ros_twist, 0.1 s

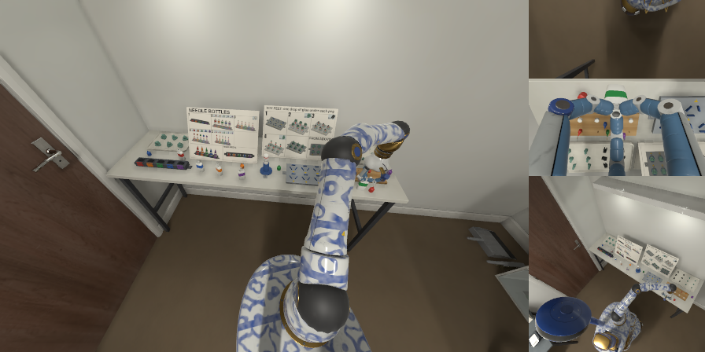R 451 -420 915, 0 2 -100, 74 67 1, 9, tips 0 -14 132, 10 6 132, -10 6 132. Base. Camera 18 135 1509, 67 -14 -73, -20 -98 0

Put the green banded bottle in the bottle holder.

twist: {linear: {x: 0.000, y: 0.000, z: 0.000}, angular: {x: 0.00, y: 0.00, z: 0.00}}
gripper: {position: 0.000}
thumb: {thumb_x: 0.000, thumb_y: 0.000, thumb_z: 0.000}
index: {index_x: 0.000, index_y: 0.000, index_z: 0.000}
middle: {middle_x: 0.000, middle_y: 0.000, middle_z: 0.000}
cmd_vel: {linear: {x: 0.027, y: 0.027}, angular: {z: 0.00}}
